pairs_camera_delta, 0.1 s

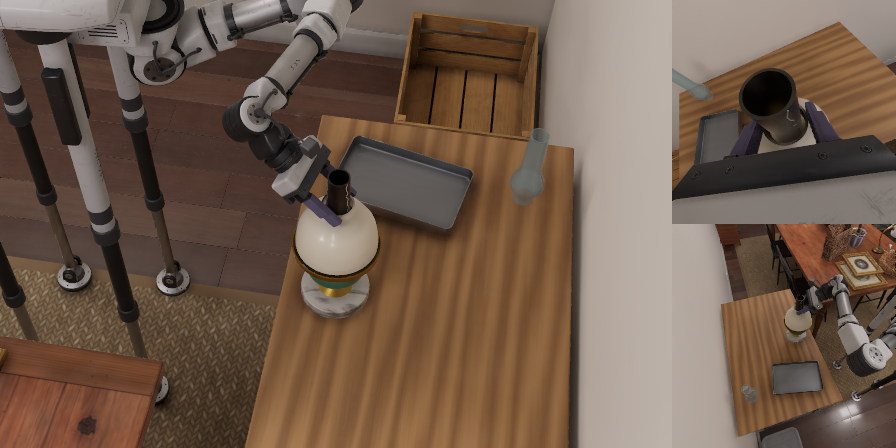R 9 -32 1689, 70 63 34, -38 73 -57, 58. Camera 1595, 2 -60 -80

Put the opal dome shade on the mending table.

position x=+1 y=-15 z=-19 rotation rx=+0.0 ry=+0.0 rz=-0.1 grip=-12
